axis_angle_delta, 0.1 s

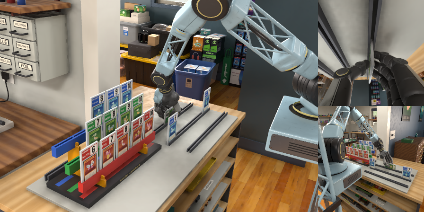R 668 -107 68, 5 -50 -86, 100 -4 8, 0, tips 0 -14 175, 30 10 178, 0 10 178, -30 10 178. Base. Camera 92 1245 743, 39 -83 -40, -89 -45 5

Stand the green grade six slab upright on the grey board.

position: 0.0 0.0 0.0; gripper: 0.0; thumb: 0.0 2.9 -1.7; index: 0.0 -1.4 -0.7; middle: 0.0 -1.4 -0.7; ring: 0.0 -1.6 -0.7
base: 0.0 0.0 0.0
